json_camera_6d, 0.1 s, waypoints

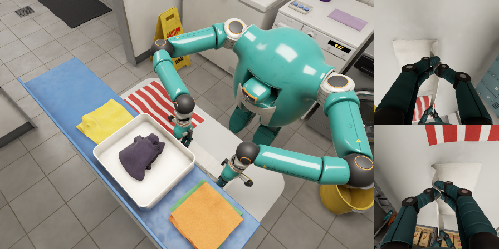R -25 98 989, -7 72 69, 70 -46 55, 0, tips 0 -1 145, 12 4 147, -12 6 147. L 130 225 910, -25 59 77, -66 48 -58, 0, tips 0 0 144, 12 -1 146, -12 -5 148. Base. Camera 1809, 2 -55 -83
{"right": {"position": [-0.025, 0.098, 0.989], "rotation": [-0.713, -0.519, 0.471, 0.697, -0.459, 0.551], "gripper": 0.000, "thumb": [0.000, -0.001, 0.145], "index": [0.012, 0.004, 0.147], "middle": [-0.012, 0.006, 0.147]}, "left": {"position": [0.130, 0.225, 0.910], "rotation": [0.712, 0.649, -0.267, -0.657, 0.483, -0.579], "gripper": 0.000, "thumb": [0.000, 0.000, 0.144], "index": [0.012, -0.001, 0.146], "middle": [-0.012, -0.005, 0.148]}, "base": [0.000, 0.000, 0.000]}

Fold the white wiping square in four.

{"right": {"position": [-0.011, 0.089, 1.003], "rotation": [-0.716, -0.515, 0.470, 0.693, -0.450, 0.563], "gripper": 0.000, "thumb": [0.000, 0.029, 0.123], "index": [0.012, -0.023, 0.131], "middle": [-0.012, -0.021, 0.132]}, "left": {"position": [0.144, 0.216, 0.923], "rotation": [0.710, 0.653, -0.264, -0.654, 0.472, -0.591], "gripper": 0.000, "thumb": [0.000, -0.028, 0.124], "index": [0.012, 0.020, 0.132], "middle": [-0.012, 0.023, 0.131]}, "base": [0.000, 0.000, 0.000]}
